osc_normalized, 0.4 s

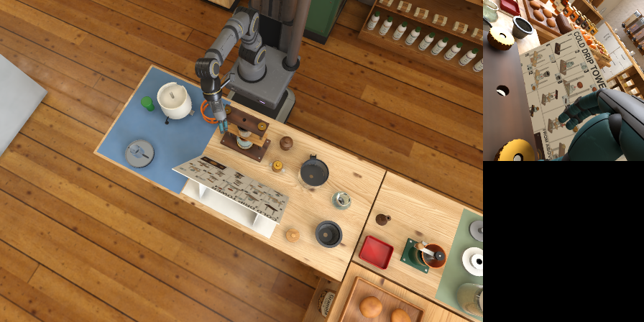R 485 95 272, 0 0 -100, 77 64 0, 51, tips 14 9 104, 17 72 106, 3 73 105. Base. Camera 848 397 1346, -23 -15 -96, -46 89 -3

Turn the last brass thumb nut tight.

[-0.022, -0.018, -0.001, 0.000, 0.000, 0.006, -0.34, -0.001, -0.007, 0.000, 0.000, 0.000, 0.000, 0.000, 0.000, 0.000, 0.000, 0.000, 0.000]
